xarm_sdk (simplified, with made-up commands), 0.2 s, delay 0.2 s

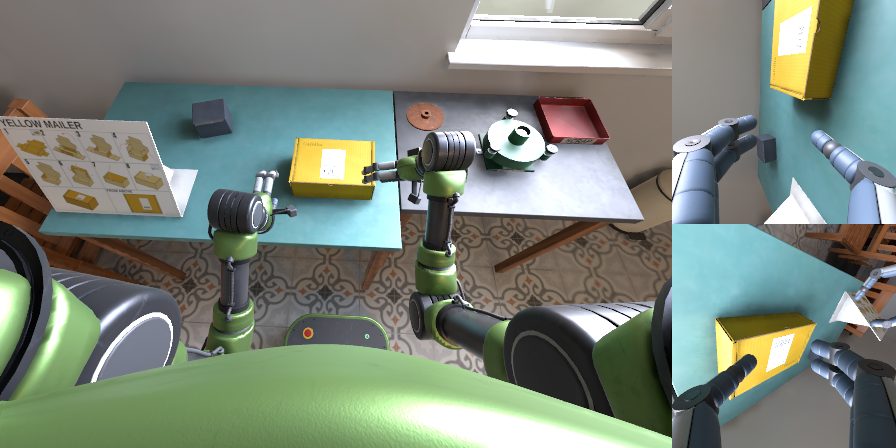R 513 -82 973, 22 70 -68, -34 71 62, 59, tips 0 -39 146, 12 37 146, -12 37 147. L 462 190 972, 86 0 -50, -50 0 -86, 59, tips 0 39 145, 12 -38 147, -12 -37 147. Base. Camera 93 3 1560, 43 2 -90, 5 -100 0
right.set_servo_cartesian([513.2, -82.1, 973.2, 137.9, 23.2, -174.0])
right.set_gripper_position(399)
right.move_thumb(0.0, -38.9, 145.9)
right.move_index(11.5, 37.3, 146.5)
right.move_middle(-11.5, 37.3, 146.6)
left.set_servo_cartesian([461.7, 190.2, 972.5, -120.2, -0.2, -89.9])
left.set_gripper_position(398)
left.move_thumb(0.0, 38.9, 145.5)
left.move_index(11.5, -37.5, 146.7)
left.move_middle(-11.5, -37.0, 146.8)
base.move(0.0, 0.0, 0.0)

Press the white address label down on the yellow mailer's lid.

finish()
